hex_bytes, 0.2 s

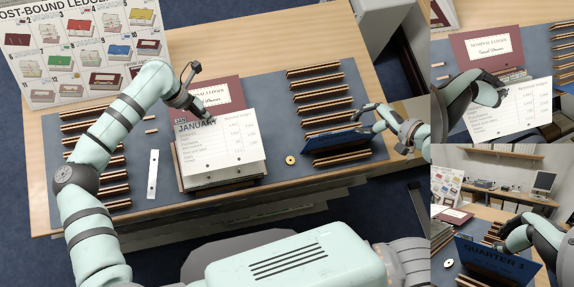R 355 959 383, -62 78 1, -12 -11 99, 13, tips 12 27 104, 18 52 105, 4 53 105. L 2 990 400, 75 39 -54, 16 -89 -42, 0, tips 16 -47 96, 18 -56 106, 4 -55 106. Base. Camera 1132, 1 95 33, 100 -1 0

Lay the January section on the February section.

8177F880D800800800D5B8008008008008008008008008007EB8097F4800800800FFF800800800800800800800800800800800800
